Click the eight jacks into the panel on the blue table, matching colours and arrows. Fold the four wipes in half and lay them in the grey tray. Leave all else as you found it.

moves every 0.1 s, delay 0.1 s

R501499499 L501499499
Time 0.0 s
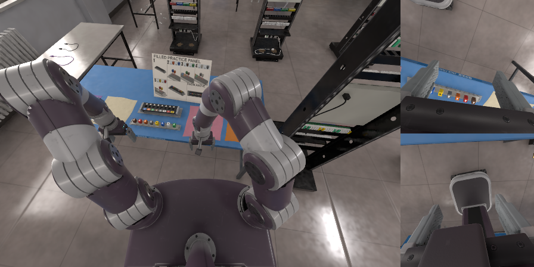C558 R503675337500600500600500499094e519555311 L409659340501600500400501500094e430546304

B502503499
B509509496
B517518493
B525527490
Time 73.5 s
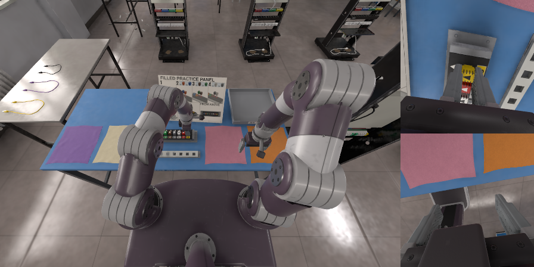C558 R562664329500600500600500499094e556543301 L482702375500600500499500400021e472586336

L500504499
L500506499
L500508499
L500510499
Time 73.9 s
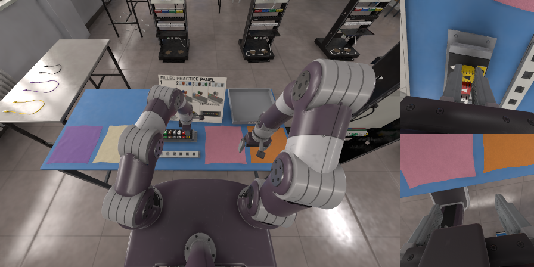C558 R562664329500600500600500499094e556544302 L482702376500600500499500400021e472587337

L500510499
L500509499
hold
hold
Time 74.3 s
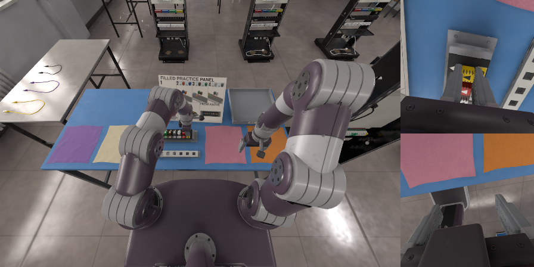C558 R562664330500600500600500499094e556544302 L482703376500600500499500400021e472588338

L500506499
L500503499
L500500499
L500498499
hold
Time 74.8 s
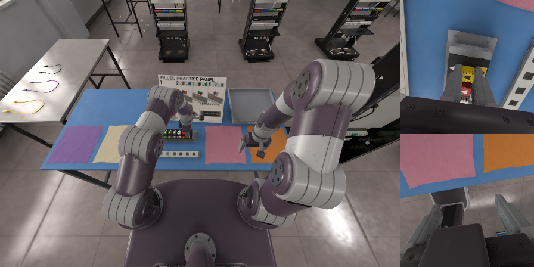C559 R562664329500600500600500499094e556543301 L482703375500600500499500400021e472587337

hold
L500498499500500500519
hold
hold
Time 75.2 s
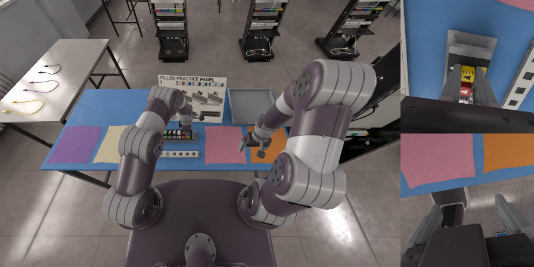C559 R562664329500600500600500499094e556543301 L482703375500600500499500400040e472587336

hold
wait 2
R500501502500493500497 L500496499
R500504506500485500494 L500492499
R500506509500483500500 L499488499
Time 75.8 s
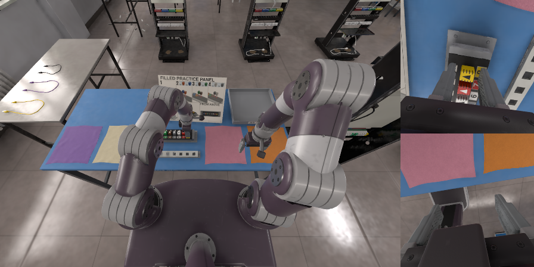C558 R562665330500600500600500507088e556544303 L482702375500600500499500400040e472586336

R501507511501483500497 L499486499
R501508513501483501500 L501484498
R501509515500483500496 L504483497
R502510518500483500500 L510488495
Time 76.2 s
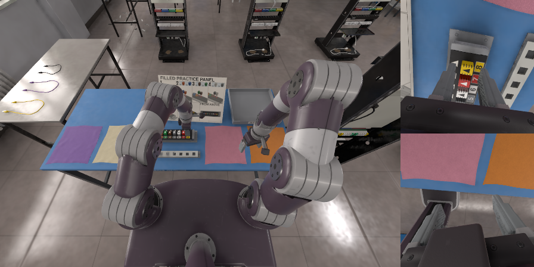C559 R563668336500600500595501533081e557548308 L483696375500600500499500400040e472580334

R502512519501483500497 L516493493500500500503
R502513521501483500500 L520496491
R502514521501483500497 L522498490
R502515521501483500500 L523500489
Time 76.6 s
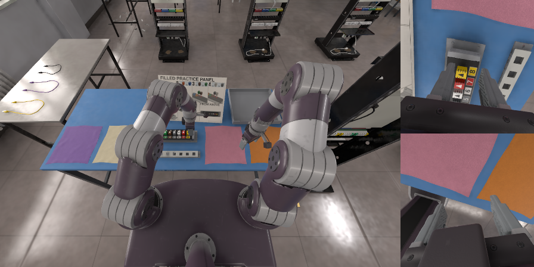C559 R564674345500600499583501556075e558555316 L490693372500600500499500400043e477579332

R501517521501483500497 L523500489500500500504
R501519520500484500500 L523500489
R501520517500484500497 L524501490
R501522515501483500500 L523503490
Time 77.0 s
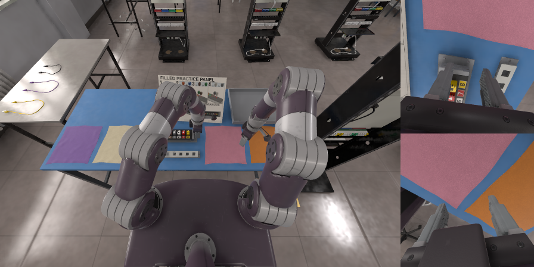C559 R565681353500600499568501573072e559562322 L499693368499600500499500400047e482579330

R501523512501483500497 L521506490500500499504
R500522509501483500500 L519509492
R500521507501483500496 L517511493
R500520505501483500500 L514512493
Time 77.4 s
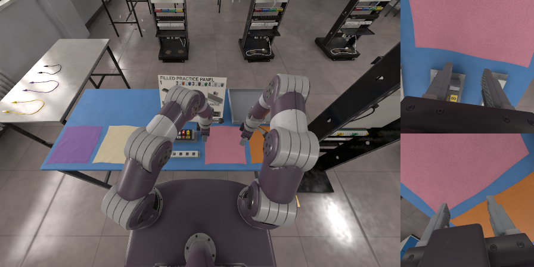C559 R565693359499600499543501590062e560574330 L510697364499600500499500400051e489583328

R499519503501483500497 L512511495500500499503
R499516501501483500500 L509511496
R499514500501484500497 L507510496
R499511499500484500500 L505508497
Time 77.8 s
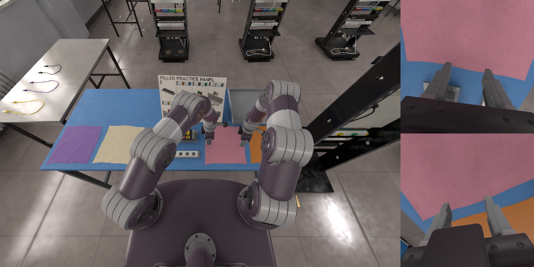C559 R565701361499600500519500598056e560581333 L515702362500600500499500400054e493588327

R499508500500484500500 L504506497
R500504500501490500500
L500500499500500500503
hold
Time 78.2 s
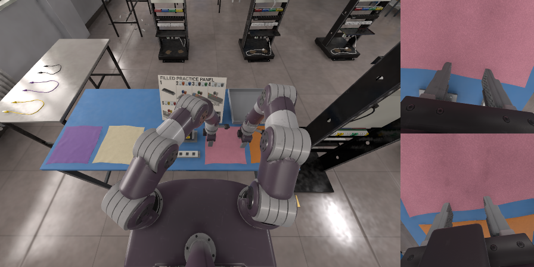C559 R565705361499600500500500600056e560583334 L516704361500600500499500400055e494589327

hold
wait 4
R498498499
hold
hold
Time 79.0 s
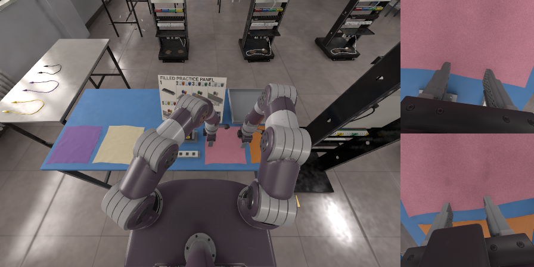C559 R565704361499600500501500600056e560583334 L516705361500600500499500400057e494589327

hold
R499502499 L499502499
R499505499 L499506499
R499508500 L499509498
R498509501 L499511498
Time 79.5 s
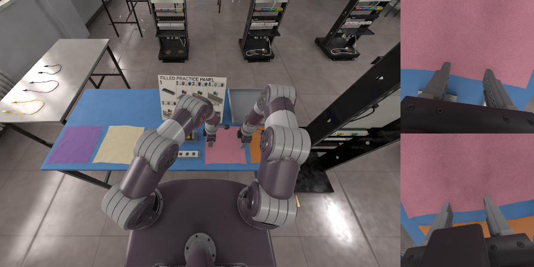C559 R565706361499600500501500600056e560584334 L516706361500600500499500400057e494591328

R498509500 L499511499
R499509499 L499511499
R499508500 L499509499
R499506500 L499507498
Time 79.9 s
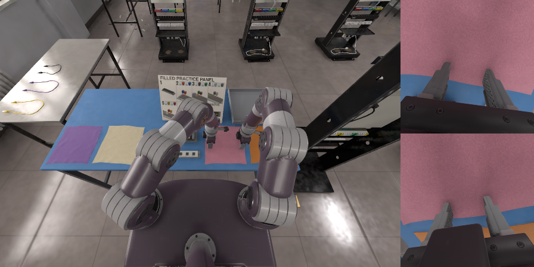C559 R565711361499600500501500600056e560589335 L516712360500600499499499400057e494596328

R499504500 L499503499
L499503499500500500497
hold
hold
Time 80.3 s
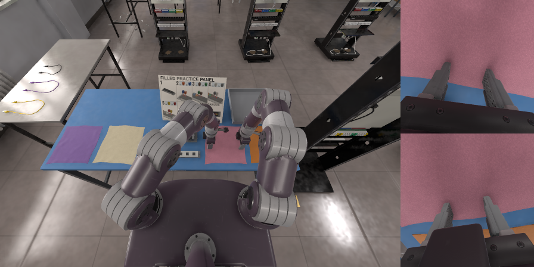C558 R565711362500600500501500600056e560590336 L516713361500600500499500400054e495597329

hold
hold
R499502500499500500494 L499501500501500500496
R499500500499500500490 L499501500501500500490
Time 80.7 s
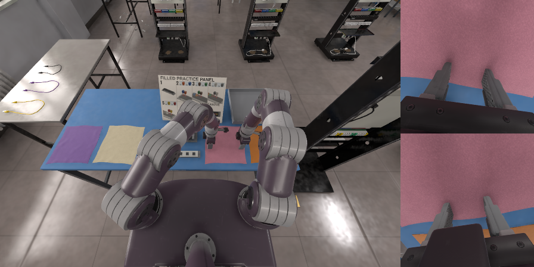C558 R565711362500600500501500600050e560589336 L516713361500600500499500400050e495597329

hold
R499500497500499500497
hold
hold
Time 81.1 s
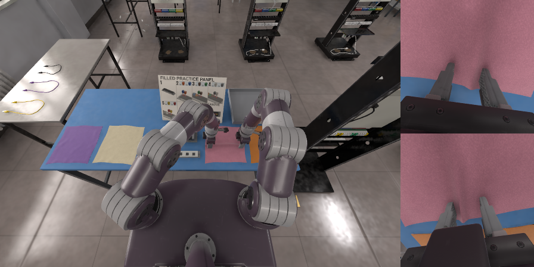C558 R565711362500600500500500600043e560589336 L516713361499600500499500400044e495596329

hold
R499500498499500501495 L499500500500500500493
hold
R499500499500501500500
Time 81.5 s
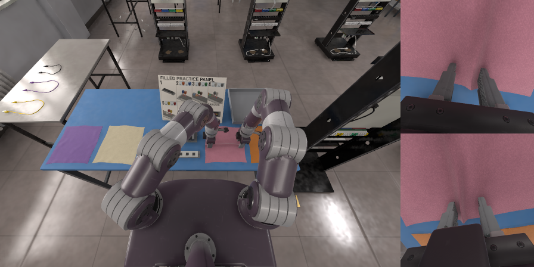C559 R565711362500600500500500600038e560589336 L516713361499600499499499400037e495597328

L499500499501500499500
hold
hold
hold
R499500498500500500493 L499501499500500500494
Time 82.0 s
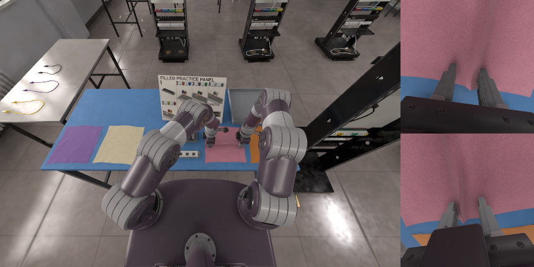C558 R565711362500600500501500600038e560589336 L516713361500600500499500400037e494596328

hold
R499500499
hold
R499500499500500500494 L500500500500500500493
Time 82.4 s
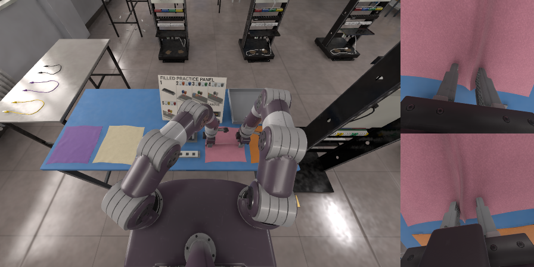C558 R565711362500600500501500600031e560589336 L516713361500600500499500400032e495596329

hold
hold
L499500499
R499500499499500500494 L499500499501500500494
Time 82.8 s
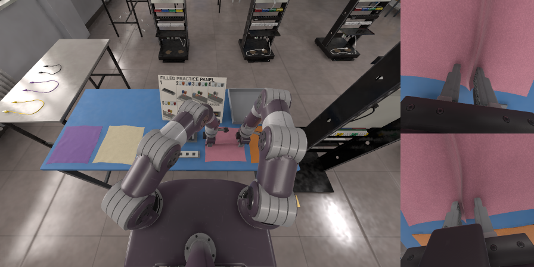C558 R565711362500600500500500600026e560589336 L516713361500600499499499400025e495596329

hold
hold
hold
R499500499500500500494 L499500499500500499494
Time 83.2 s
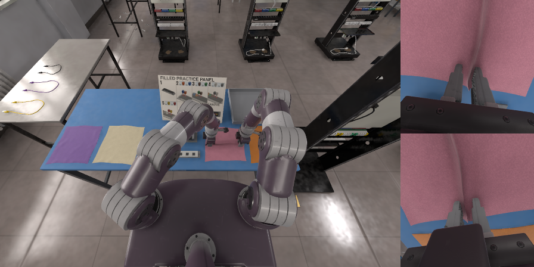C558 R565711362500600500501500600020e560589336 L516713361499600500499500400019e495596328

hold
hold
hold
R499500499500500500494 L499501500500500500495
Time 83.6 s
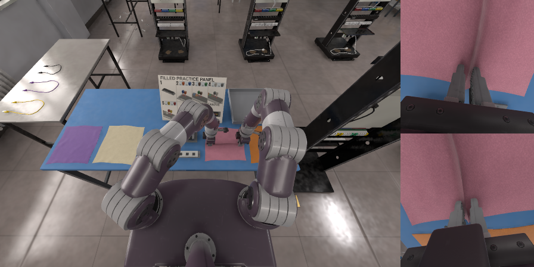C558 R565711362500600500500500600014e560589336 L516713361500600500499500400013e494596328

hold
hold
hold
R499500499500500500495 L499500500500500500495
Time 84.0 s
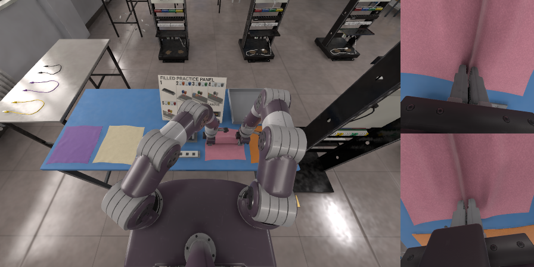C558 R565711362500600500500500600006e560589336 L516713361500600500500500400007e495596329

hold
hold
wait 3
R500495499 L499496499
R500490499 L499491499
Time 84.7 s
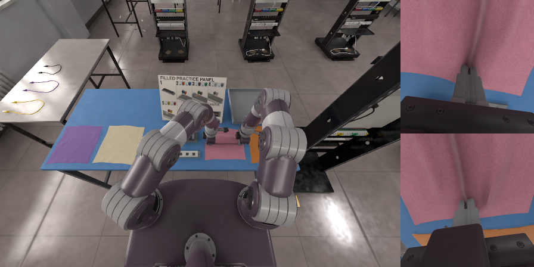C558 R565711362500600500500500600003e560589336 L516712361500600499500499400002e494596328

R499485499 L499485499
R499482498 L499482499
R499478499 L499479499
R500476499 L499476499
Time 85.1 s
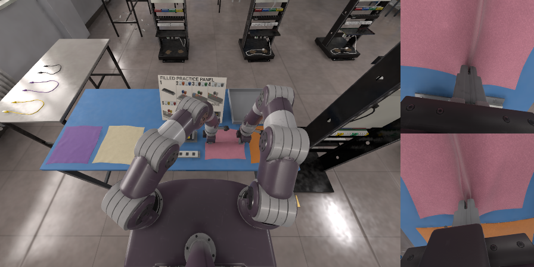C559 R565705361500600500500500600003e560584334 L516707360500600500500500400002e494591327

R500473500 L499473498
R499472499 L499472498
R499470499 L499470499
R499469499 L498469499
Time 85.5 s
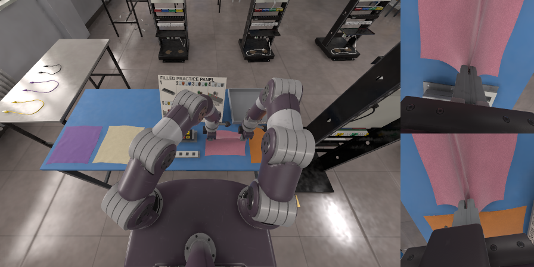C559 R565693361500600500500500600003e559572329 L516694360500600500499500400002e492579324

R499468500 L498469499
R500469499 L499469499
R500470498 L499469498
R499471497 L499471497
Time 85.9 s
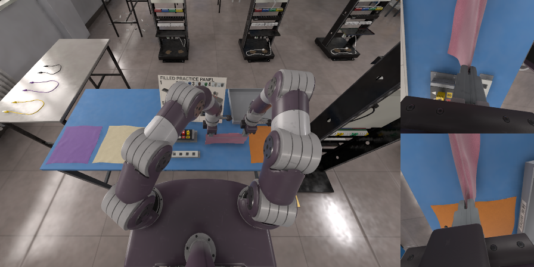C559 R565679361500600500500500600003e558562323 L516681360500600500499500400002e490570321

R499473496 L499473495
R500475495 L499476494
R500479494 L498479493
R499481494 L499482493
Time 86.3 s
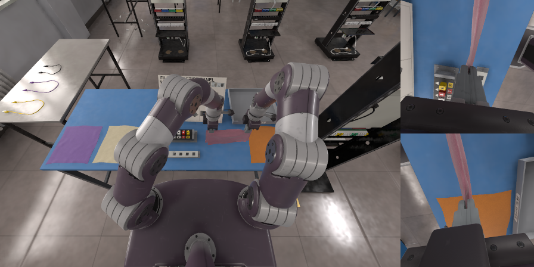C559 R565668360500600500500500600003e557555318 L516670359500600500499500400002e488562317

R499485495 L499486494
R500489496 L499489496
R500494497 L499494497
hold
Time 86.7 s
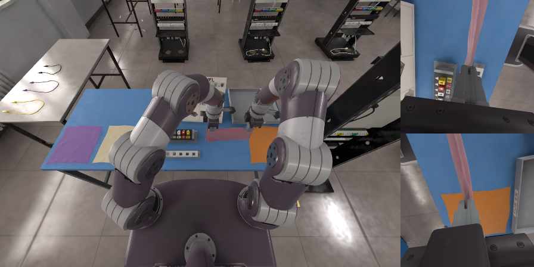C558 R565663358500600500500500600003e557552315 L516665357500600500499500400002e487559315

R499499499 L499499499
hold
hold
hold
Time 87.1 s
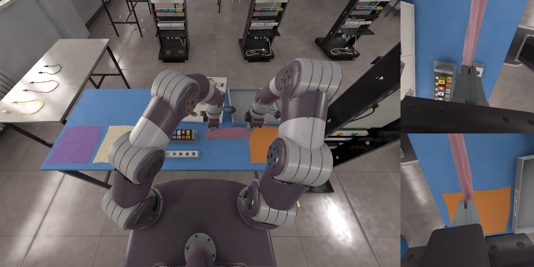C559 R565662358500600500500500600003e557551315 L516664357500600500499500400002e487559314

hold
hold
hold
hold
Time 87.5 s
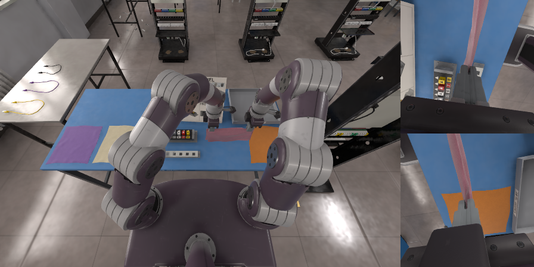C559 R565662358500600500500500600003e557551315 L516664357500600500499500400002e487559314

hold
hold
hold
hold
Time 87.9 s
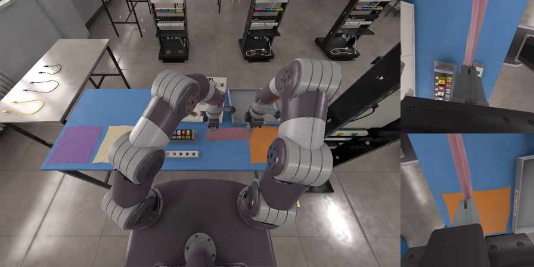C559 R565662358500600500500500600003e557551315 L516664357500600500499500400002e487559314

hold
hold
hold
B503495500
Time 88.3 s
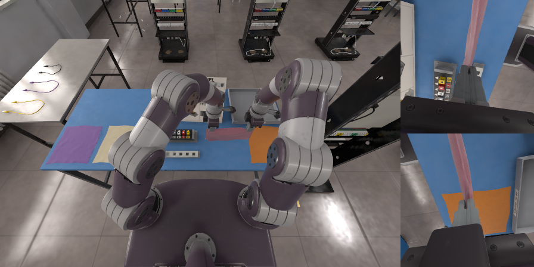C559 R565662358500600500500500600003e557551315 L516664357500600500499500400002e487559314

B507485500
B512474500
L504500501500500501500 B517464499
L504500500 B521456499
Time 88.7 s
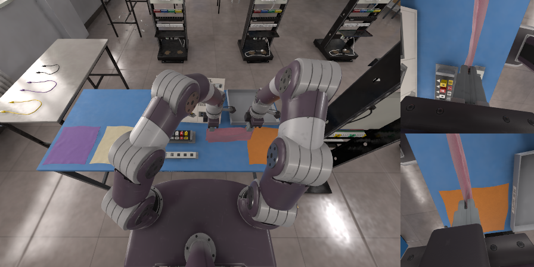C558 R566662358501600500500500600003e559551316 L517664357501600500499500400002e489559316

B524450499
B526445499
B527443499
B527442499
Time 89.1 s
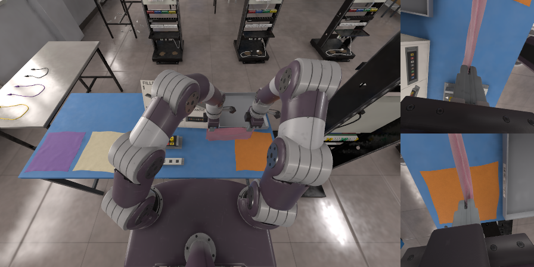C559 R565662358500600500500500600003e560551316 L516664357500600500499500400002e490559316

B527443499
B526446499
B523451499
B519458499
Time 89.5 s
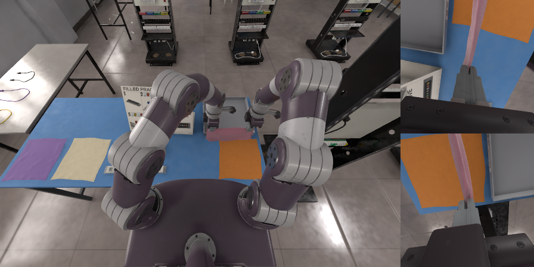C559 R564663358500600500500500600003e558551315 L516664357500600500499500400002e488559315

B516467499
B511476500
B506487500
hold
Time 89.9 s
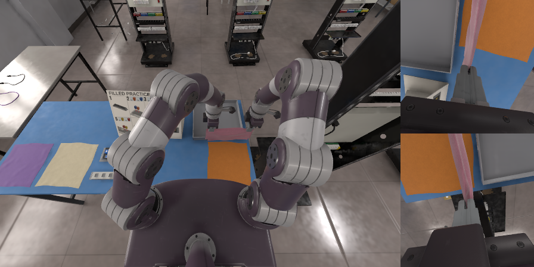C559 R564663357500600500500500600003e555551314 L515664356500600500499500400002e485558314

hold
L498499499
hold
hold
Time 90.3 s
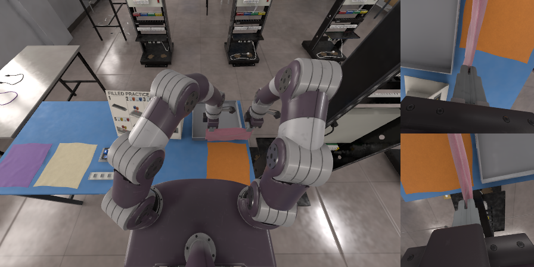C558 R565662358500600500500500600003e557551315 L516664357500600500499500400002e487559315

hold
hold
hold
hold
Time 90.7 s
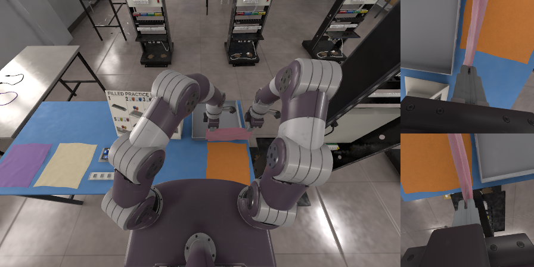C559 R565662358500600500500500600003e556551314 L516664357500600500499500400002e487559314

L499499499
hold
hold
hold
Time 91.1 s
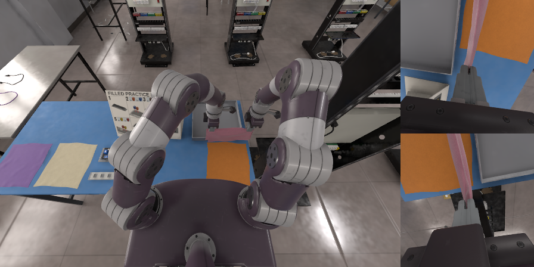C559 R565662358500600500500500600003e557551315 L516664357500600500499500400002e487559314

hold
hold
hold
hold
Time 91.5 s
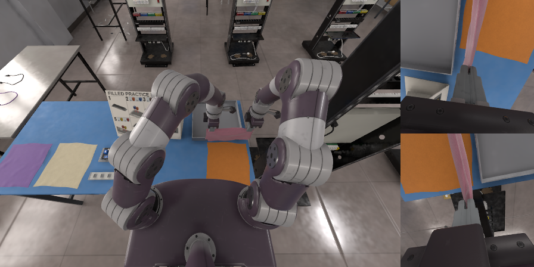C559 R565662358500600500500500600003e557551315 L516664357500600500499500400002e487559314

hold
hold
hold
hold
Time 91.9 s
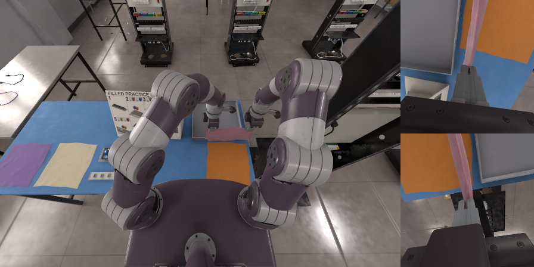C559 R565662358500600500500500600003e557551315 L516664357500600500499500400002e487559314

R498499503504500500500 L498499503504500500500
R496499508507500500500 L496499508507500500500
R495499512508500500500 L495499512508500500500
R494499514509500500500 L494499515509500500500
